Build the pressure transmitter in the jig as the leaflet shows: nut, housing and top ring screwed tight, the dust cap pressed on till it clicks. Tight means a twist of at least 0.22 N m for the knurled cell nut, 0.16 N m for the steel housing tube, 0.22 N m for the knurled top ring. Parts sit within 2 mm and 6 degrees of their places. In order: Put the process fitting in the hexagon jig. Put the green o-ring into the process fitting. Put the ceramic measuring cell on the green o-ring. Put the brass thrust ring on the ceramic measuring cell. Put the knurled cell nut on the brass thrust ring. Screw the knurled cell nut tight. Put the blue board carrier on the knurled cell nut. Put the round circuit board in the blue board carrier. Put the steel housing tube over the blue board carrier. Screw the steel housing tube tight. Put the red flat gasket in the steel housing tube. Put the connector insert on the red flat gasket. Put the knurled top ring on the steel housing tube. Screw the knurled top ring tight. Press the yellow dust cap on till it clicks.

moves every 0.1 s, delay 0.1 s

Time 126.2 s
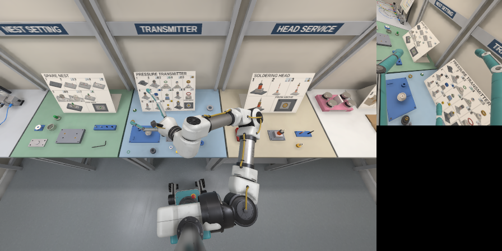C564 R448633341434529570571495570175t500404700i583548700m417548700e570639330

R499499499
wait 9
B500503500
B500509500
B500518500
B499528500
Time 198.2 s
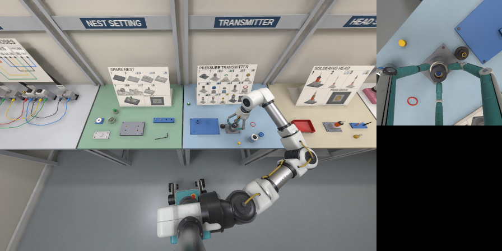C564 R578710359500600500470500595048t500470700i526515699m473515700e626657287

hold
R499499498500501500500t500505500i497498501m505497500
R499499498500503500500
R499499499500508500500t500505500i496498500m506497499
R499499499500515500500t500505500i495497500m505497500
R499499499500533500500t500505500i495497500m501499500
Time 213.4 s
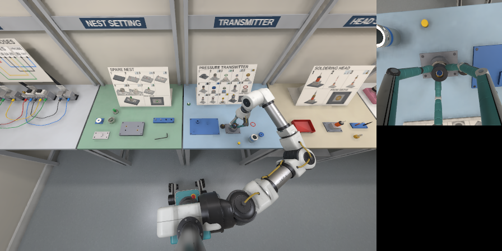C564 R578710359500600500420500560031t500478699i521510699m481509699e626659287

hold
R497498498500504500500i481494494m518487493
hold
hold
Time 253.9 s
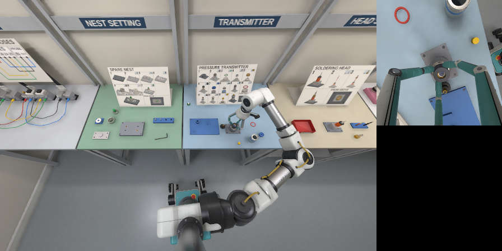C564 R577710359500600501419501441031t500481699i524502698m480510699e625660287

hold
Rt500503499i489505499m508497498
hold
R499498499
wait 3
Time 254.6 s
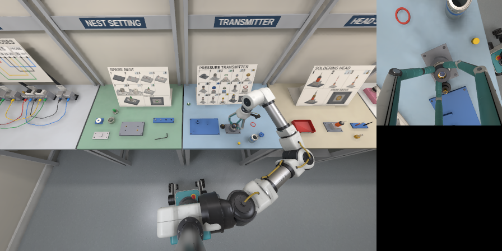C564 R578709359500600501419501441030t500483698i523503699m479511699e625660287

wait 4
Rt500501500i493502499m506498499
Rt500501500i498501500m502499500
Rt500499500i501500500m499500500
Rt500498500i501501500m499501500
Rt500498500i501502500m498501500
Rt500497500i502503500m498502500
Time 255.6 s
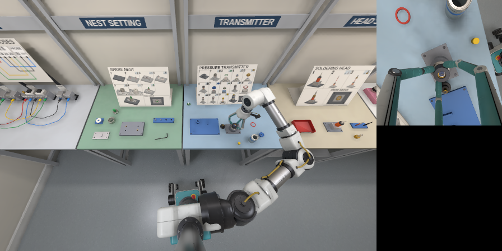C564 R578709359500600501419501441034t500481698i525503699m477512700e626660287

Rt500492500i504506500m495503500
Rt500490500i502508500m497503499
Rt500493501i500507500m499502500
Rt500498501i498505500
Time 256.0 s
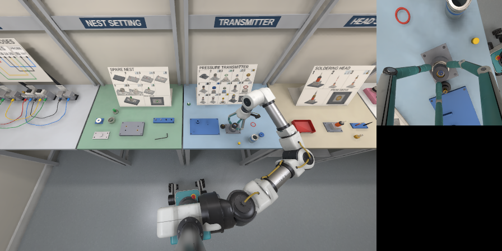C564 R578709359500600500419501441047t500471699i528511699m474515699e626660287

hold
Ri499502500
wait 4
R496500496t500503500i497499500m503498500
R493502494499500500500t500505500i496498500m505497500
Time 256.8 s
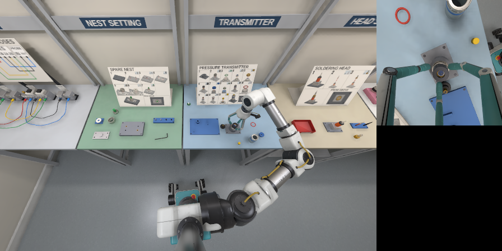C564 R578709359500600500419501441045t500471700i525515699m475515700e626660287

R493502494t500505500
Rt500505500i496498500m505497500
Rt500501500i496498500m504497500
Ri496498500m504497500
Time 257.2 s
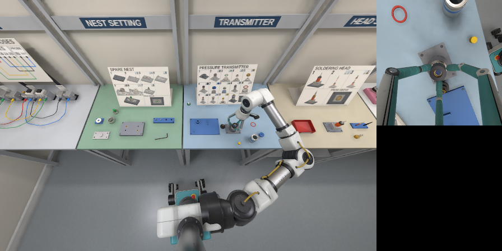C564 R577710358500600500419500441035t500473700i520512699m481511700e626660287

R498499498500503501500i496498500m505497500
R498499499500506501500i496497500m501500500
R499499499500508500500t500508498i495497498m506497498
R499499499500508500500t500513496i489493496m512493495
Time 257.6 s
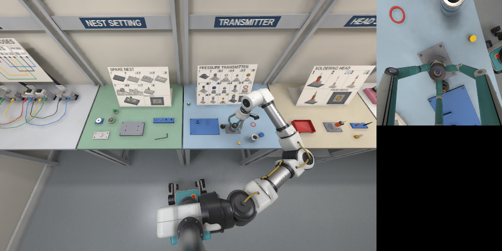C564 R577710358500600500417500444034t500472700i518511700m482510700e626660287

R499499499500508500500t500517495i483490493m517489493
R499499498500508500500
R499498498500506500500
Rm515488494
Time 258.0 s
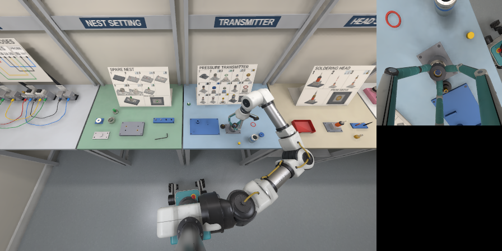C564 R577710358500600500412500452031t500474699i517510699m484510699e626660287

hold
hold
hold
R498499498500504500500
R498499498500508500500i484491494m514487494
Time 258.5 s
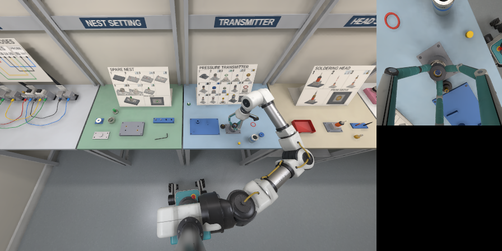C564 R577710358500600500411500454031t500474699i518510699m484510699e626660287

R498499499500511500500
R499498499500512500500
R499498498500509500500i483493494m512486494
hold
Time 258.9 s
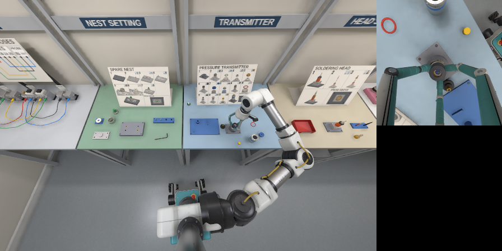C564 R577710358500600500406500465031t500473699i519508699m485511699e626660287

hold
Ri482495494m511484494
hold
Ri481495494m510483494
Rt500508498i491497497m505491497
Rt500501500i500499500m501500500
Rt500499500i501500500m499501500
Rt500499500i502501500m499501500
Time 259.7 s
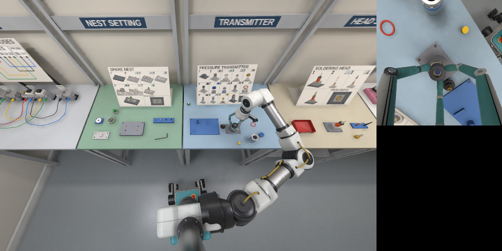C564 R577710358500600500406500466033t500472700i519509699m485512699e626660287

Rt500499500i502501500m498500500
Rm499500500
Rt500499500
hold
R499493499
R499484499t500501500
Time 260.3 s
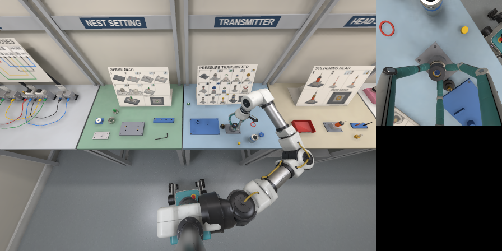C564 R577710358500600500406500467037t500469700i521510699m483512699e626660287

R503477500t500503500
R511476502t500504500
R526481501i502502500m497501500
R545488499t500501500i503503500m494502500
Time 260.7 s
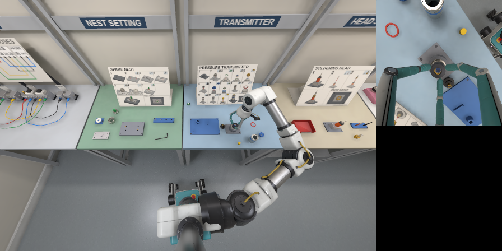C564 R579704358500600500406500467035t500473700i521510699m483512699e626658287

R560496495
R570503490t500499500
R573510486i500501501m499500500
R573516482
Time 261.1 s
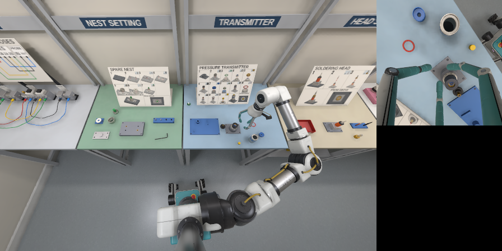C564 R598703357499600500406499467041t500473700i524513699m477514699e632656276

R569521477
R562524473
R549524473
R534521477
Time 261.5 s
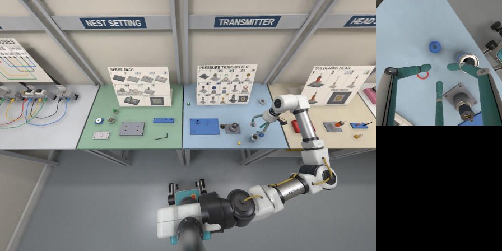C564 R620711350499600500406499467042t500472700i524513700m477514699e637652261

R520514483
hold
R503502495500500499500
hold
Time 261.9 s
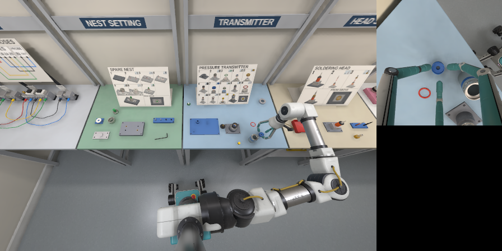C564 R627716345500600500406500467042t500472700i524513700m477514699e638650256

hold
hold
R498506500
R498512502
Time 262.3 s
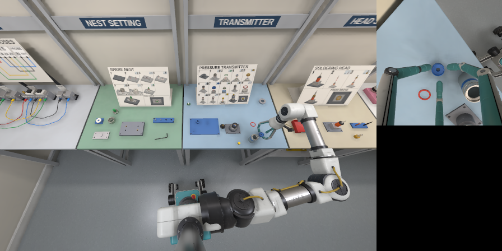C564 R627716345500600500406500466042t500472700i524513700m477514699e638650256

R498516501
R499515501501500500500
hold
hold
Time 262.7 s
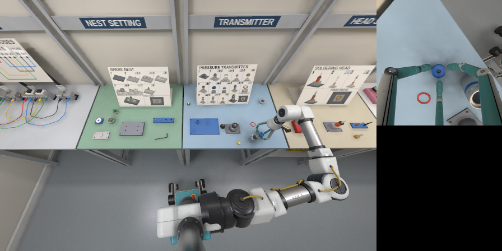C564 R627721345500600500406500466042t500472700i524513700m477514699e638651256

R499501499
hold
hold
hold
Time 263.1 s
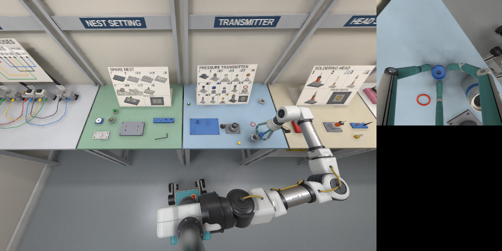C564 R627722346500600500406500466042t500472700i524513700m477514699e638651256

Rt500505500i495497500m504497500
hold
Rt500505500i495497500m504497500
Rt500505500i495497500m504498500
R499498499t500501500i499500500m504498500
Rt500503499i495497498m504498499
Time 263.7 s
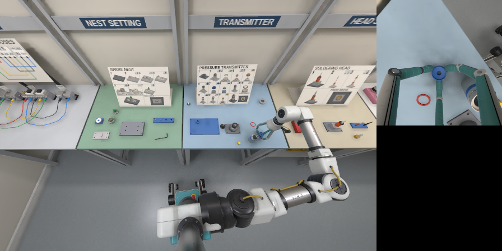C564 R627722346500600500406500466031t500478700i519511701m481511700e638651256

Rt500507497i490494496m509495497
Rt500512496i484491494m513492495
R498492499m514492495
R497480499
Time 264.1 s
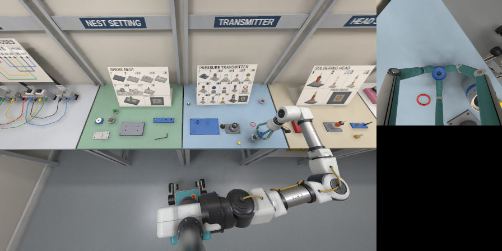C564 R627722345500600500406500466029t500480699i518510699m481511699e638651256

R489468502
R476458505
R459456510
R443458514
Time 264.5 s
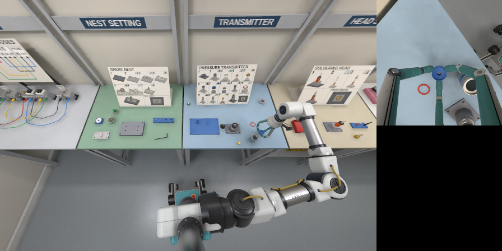C564 R621710347500600501406500467029t500480699i518510699m481511699e637652260

R431466517e486511545
R423475518e482510550
R421484519
R422493518
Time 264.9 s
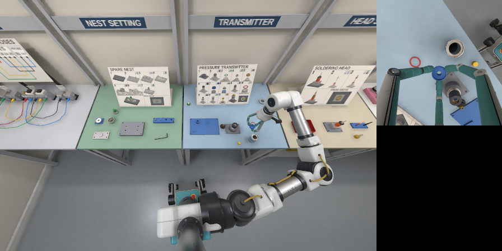C564 R598702353500600501406500466029t500480699i518510699m481511699e632655275

R433501515
R449506512
R467507507
R482504503
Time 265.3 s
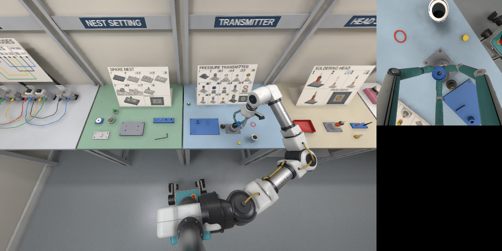C564 R580703358501600500406501466029t500480699i518510699m481511699e626659287

Rt500509498m515493495
hold
hold
hold
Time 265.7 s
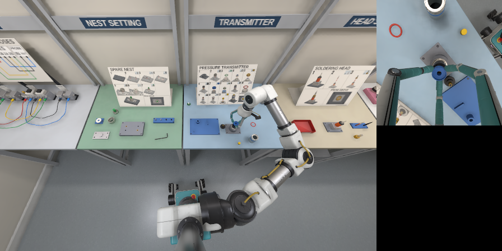C564 R578704359500600500406500466029t500479699i518510699m482511699e625659288

R500499498
R500500497501500501500
R500501497
R500503497
R499505498
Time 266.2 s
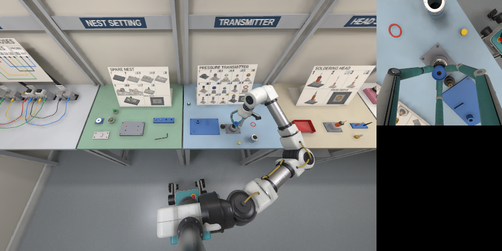C564 R578704358499600501406500466029t500479699i518510699m482511699e626659287

R499505499
R499505499
R499503499i485493495m515492494
R499502499
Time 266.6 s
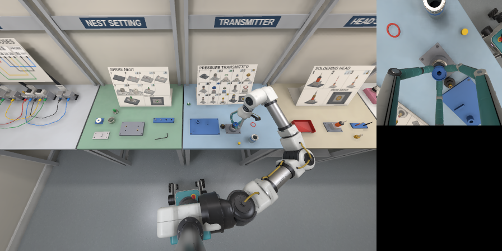C564 R578706358499600501406500466029t500479699i518510699m482511699e626660286

R499501499
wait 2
Rt500505499i492497498m507496498
Rt500499500i500500501m500500501
R499499499i501500500m499500500
Rt500498500i501501500m499501500
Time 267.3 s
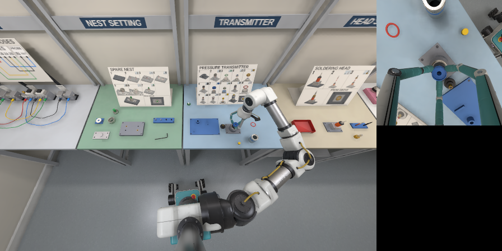C564 R578707358499600501406500466031t500478699i519511700m481511700e626660287

Rt500498500i502501499m499501499
Rt500497500i502501500m498501500
Rt500498500i502501500m498501500
Ri502501500
Rt500499500i502501500
hold
R499493499m499500500
R499484499
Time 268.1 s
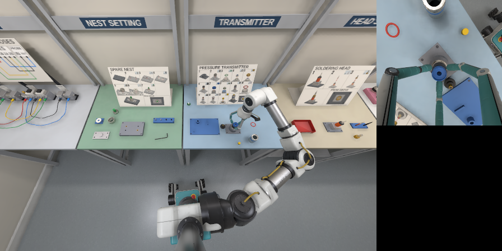C564 R578707358499600501406500466039t500474699i523513700m478513699e626660286

R494478503500501500500
R485477509500502500500e490491517
R470482519500504500500e482485528
R454489530500506499500e472484539
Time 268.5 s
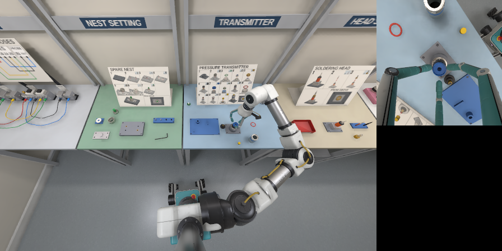C564 R576701360499600501405499468039t500474699i523513700m477513699e623657292

R442496538500508499500e462483548
R435502543500510499500e454489551
R432506545500511500500e449494550
R432508546500512500500
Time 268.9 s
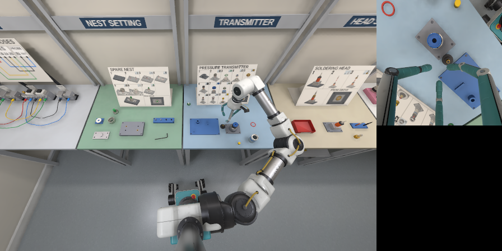C564 R558700373500600500403500477039t500474699i523513700m477513699e609653308

R432511546501512500500
R431513546501512500500
R431514545501512500500
R432515545501512500500
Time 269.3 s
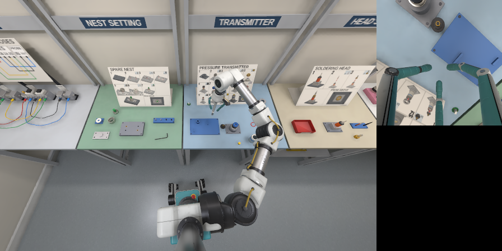C564 R536704388500600499401500490039t500474699i523513700m477513699e588653323

R432516545501511500500
R433518545501511500500
R435518542502509500500
R441517539502508499500
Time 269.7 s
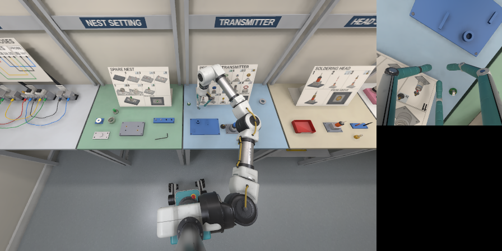C564 R515710403499600498400499503039t500474699i523513700m477513699e561651332

R450515533
R462511525502503500500
R475508515
R488504507
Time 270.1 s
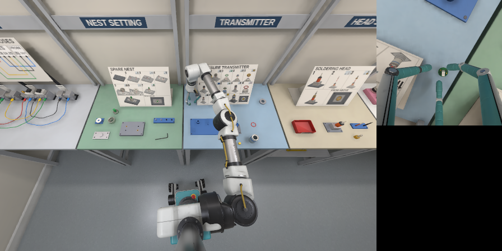C564 R500715414500600499400500509039t500474699i523513700m477513699e534648332

hold
R499500499
hold
hold
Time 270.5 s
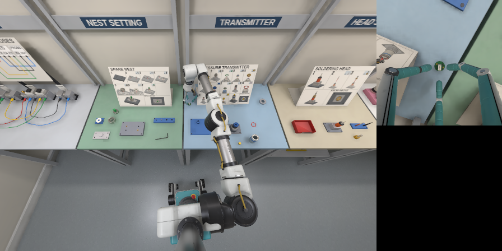C564 R498716416500600500400500509039t500474699i523513700m477513699e531647332

R499503495500502499500t500501500i498499500m501500500
R499506494500503499500t500504500i495498500m504498500
R499509493500503499500i495498500
R500510494t500504500i495497500m504498500
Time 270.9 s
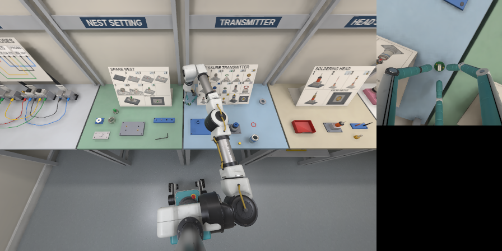C564 R498717416500600500401500511034t500477699i520511700m480512699e532649332

R500510495t500504500i496498500m504498500
R499510496500501500500t500504500
Rt500503499i495497498m504498499
Rt500501500i500499500m501499500
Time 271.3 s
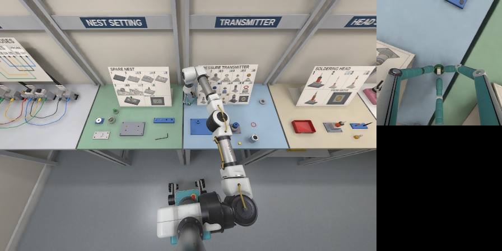C564 R497721415501600500401501512023t500482699i515509699m484509699e533651333

R500500497t500502499i497498499m503498499
Rt500506499i493496498m507496498
Rt500500501i499500500m501500500
Ri504502501m497502501
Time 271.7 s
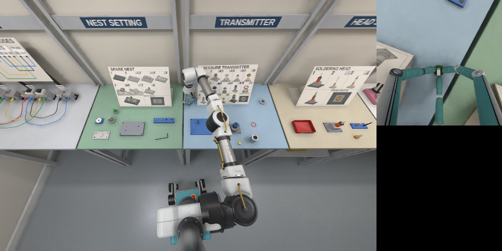C564 R497722415501600500401501513012t500486698i509505698m489506697e533651333

Rt500501501i500500502m500500502
Rt500505500i498499501
Rt500505500
Rt500505500i496498500m504497500
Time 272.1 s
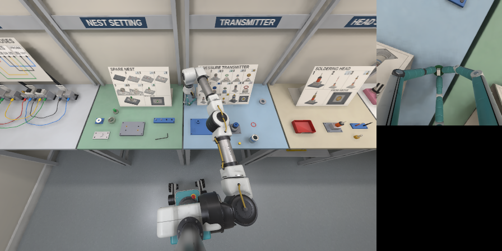C564 R497722415501600500401501513012t500488699i510506699m489507699e533651333

Rt500505500i496497500m504497500
Rt500501500i500499500m504497500
Rt500504498i496497498m504498498
Rt500508497i490494496m509495496
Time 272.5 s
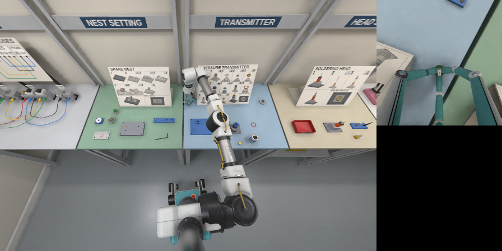C564 R497722415501600500401501513007t500490700i510505700m492505700e533651333

R500494496m507496496
R502486495t500506498i490494496m506496497
R510477491
R522471483
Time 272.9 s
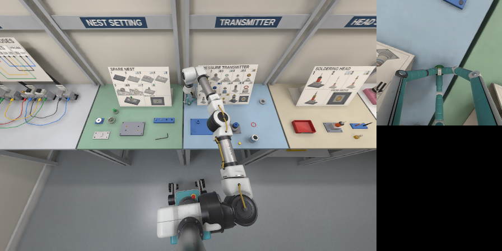C564 R498719414501600500401501513005t500491699i508506700m493504699e537650333

R536470473m506497498
R549471464
R556473457e585509488
R560475454
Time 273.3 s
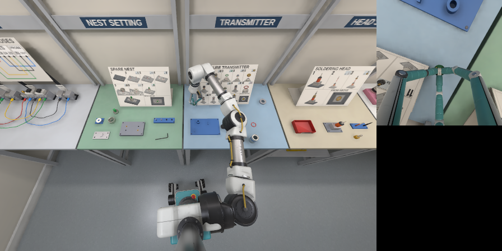C564 R512709405501600501401501513005t500491699i508506700m493504699e563651332

R562477454i492493496
R563480454
R563483453e571495468
R563484453e568493464
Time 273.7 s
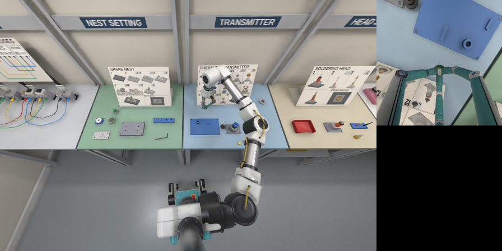C564 R532703390501600501401500513005t500491699i508505699m493504699e588652323

R563486453e564494460
R564489453
R564491453
R564493453
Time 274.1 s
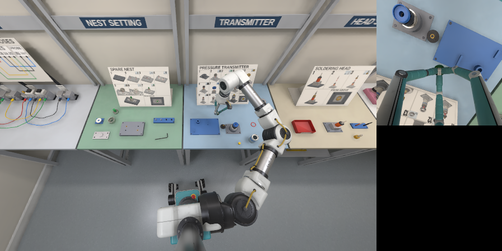C564 R553699376500600501401500513005t500491699i508505699m493504699e608651309

R562496455
R557500458
R548502464
R535504473
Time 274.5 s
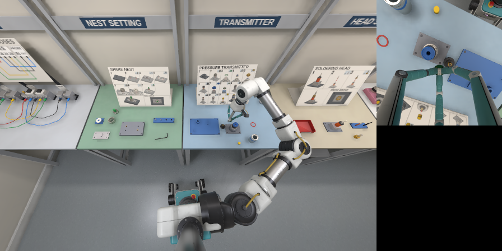C564 R572699362500600501401500513005t500491699i508505699m493504699e622652293

R522503482
R511502491
hold
hold
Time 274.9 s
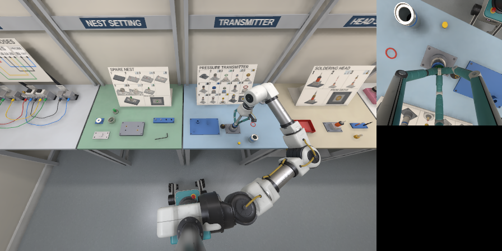C564 R578701358500600500401500513005t500491699i508505699m493504699e626652287

hold
Rt500506498i492492496m505498498
hold
R499499501498500501500
R500500503496500502500
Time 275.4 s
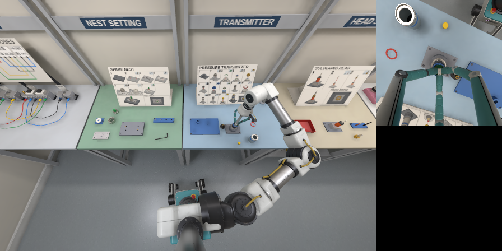C564 R578701358501600500401501513005t500491699i509505699m493505699e626652288

R500502504496500502500t500504498i494494497m502499499
R500504502
R499505500m502499500
R499506499i493494497
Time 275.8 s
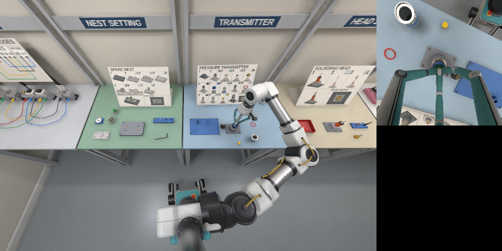C564 R578702359499600496401499513006t500491699i509505699m493505699e625652289

R499505499
R499504499
R499502499
R499501499
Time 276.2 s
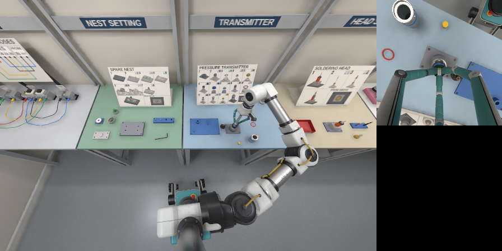C564 R578704359498600496401499513006t500490699i509505699m492505699e625653289

hold
hold
Rt500506499m502499499
R499500499t500507498i491493496m504498498
Ri491492496m504497498
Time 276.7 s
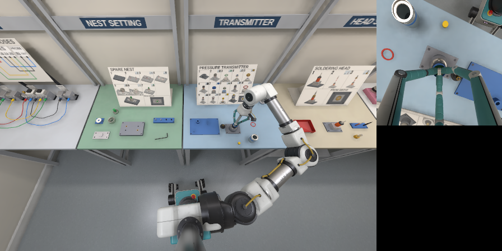C564 R578704359498600496401499513005t500491699i509505699m493504699e625653289

R499501499
R499502499i492493496
hold
R499499499
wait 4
